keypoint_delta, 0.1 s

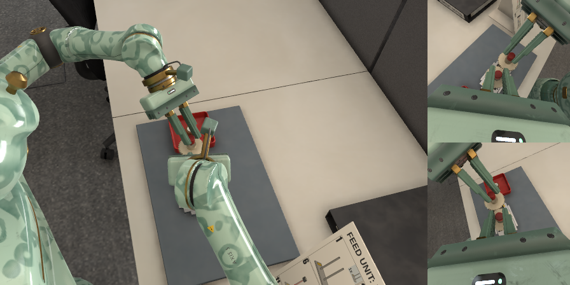R -13 681 448, -6 70 71, 100 0 8, 17. L -28 680 502, 47 70 -53, -75 0 -66, 17. Camera 866, 3 81 58, 100 -3 0

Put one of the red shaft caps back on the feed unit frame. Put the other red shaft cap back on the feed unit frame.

R500509500517499501484499498 L500509500513500511489500489
